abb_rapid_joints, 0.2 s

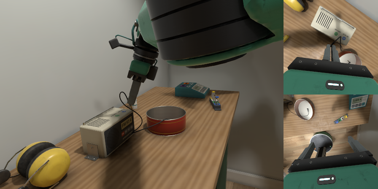R joints 91 56 -64 104 97 -115 49, 547 -336 389, 0 0 -100, 0 -100 0, 110. L joints 78 8 -84 70 57 -86 80, 732 -3 146, 33 12 -94, 33 -95 0, 5. Torso joints 668. Camera 422 496 325, 47 -84 -27, -88 -47 -7
T_ROB_R: MoveAbsJ [90.5,56.2,-64.2,103.6,96.8,-115.3,48.9], vmax, fine, tool0;
T_ROB_R: g_MoveTo 110.0;
T_ROB_L: MoveAbsJ [78.4,8.3,-84.3,69.5,57.5,-86.2,80.5], vmax, fine, tool0;
T_ROB_L: g_MoveTo 5.1;
Set_torso [668.1];

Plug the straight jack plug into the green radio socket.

T_ROB_L: MoveAbsJ [78.8,9.8,-86.4,72.5,52.4,-81.6,77.4], vmax, fine, tool0;
T_ROB_L: g_MoveTo 0.2;
